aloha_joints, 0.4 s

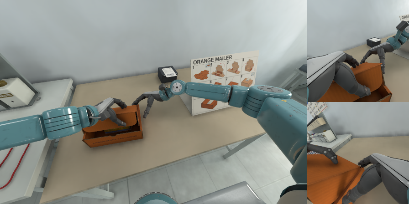R joints 76 40 -85 89 109 -33 33, 522 -37 81, -40 73 -56, 92 33 -22, 96, tips 15 -12 123, 21 106 124, 4 106 125. L joints 87 45 -92 128 33 -56 105, 470 35 131, 2 -53 -85, -100 7 -7, 77, tips 14 -2 124, 21 -92 126, 4 -95 125. Torso joints 259. Base. Head -14 47. Camera 164 -20 513, 66 -17 -73, -25 -97 0
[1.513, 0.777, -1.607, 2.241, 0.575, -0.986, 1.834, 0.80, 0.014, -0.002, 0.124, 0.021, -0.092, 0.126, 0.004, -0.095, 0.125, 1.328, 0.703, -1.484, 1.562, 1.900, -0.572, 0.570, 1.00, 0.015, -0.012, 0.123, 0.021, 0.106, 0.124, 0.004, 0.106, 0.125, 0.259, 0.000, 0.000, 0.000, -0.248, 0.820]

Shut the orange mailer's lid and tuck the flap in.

[1.473, 0.787, -1.629, 2.269, 0.442, -0.987, 1.879, 0.65, 0.014, -0.004, 0.124, 0.021, -0.092, 0.125, 0.003, -0.089, 0.125, 1.328, 0.703, -1.484, 1.561, 1.899, -0.571, 0.571, 1.00, 0.015, -0.012, 0.123, 0.021, 0.106, 0.124, 0.004, 0.107, 0.125, 0.259, 0.000, 0.000, 0.000, -0.251, 0.819]
